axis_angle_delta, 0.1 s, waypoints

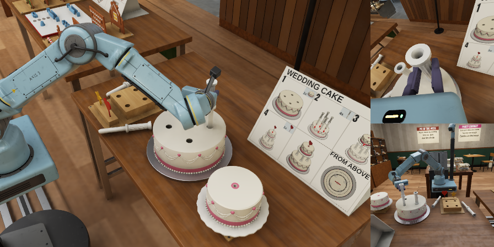R 674 -320 253, 83 47 -29, 50 -87 1, 21. Camera 114 -970 854, 43 63 -65, 82 -57 -1

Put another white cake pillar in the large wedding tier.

position: 0.0 0.0 -7.8; gripper: 0.0
